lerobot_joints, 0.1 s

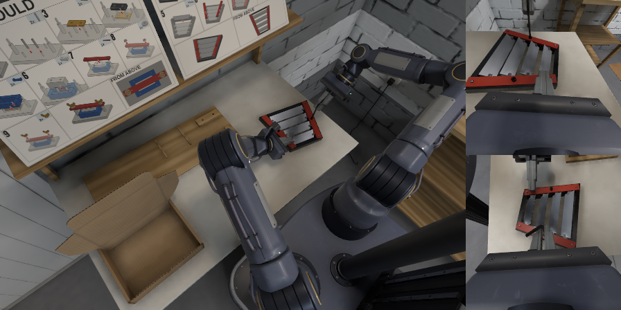R joints 86 48 63 89 -21 73 -107, 380 -410 915, 9 66 -75, 99 -13 0, 4. L joints -24 73 7 90 75 37 34, 374 -247 857, -22 -85 -47, -97 25 0, 0. Torso joints 527. Base. Camera 146 322 1755, 32 -36 -88, -70 -71 4
{"right_j1.pos": 86.2, "right_j2.pos": 47.5, "right_j3.pos": 62.5, "right_j4.pos": 89.2, "right_j5.pos": -21.0, "right_j6.pos": 73.0, "right_j7.pos": -106.9, "right_grip.pos": 4, "left_j1.pos": -23.5, "left_j2.pos": 72.8, "left_j3.pos": 7.4, "left_j4.pos": 90.5, "left_j5.pos": 74.6, "left_j6.pos": 36.7, "left_j7.pos": 34.2, "left_grip.pos": 0, "t1.pos": 527.3, "forward.pos": 0.0, "left.pos": 0.0, "turn_left.pos": 0.0}

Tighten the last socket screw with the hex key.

{"right_j1.pos": 91.2, "right_j2.pos": 44.5, "right_j3.pos": 63.1, "right_j4.pos": 95.3, "right_j5.pos": -17.9, "right_j6.pos": 63.7, "right_j7.pos": -101.5, "right_grip.pos": 0, "left_j1.pos": -23.7, "left_j2.pos": 72.9, "left_j3.pos": 7.1, "left_j4.pos": 90.5, "left_j5.pos": 74.5, "left_j6.pos": 36.4, "left_j7.pos": 34.5, "left_grip.pos": 0, "t1.pos": 526.8, "forward.pos": 0.1, "left.pos": -0.1, "turn_left.pos": 0.0}
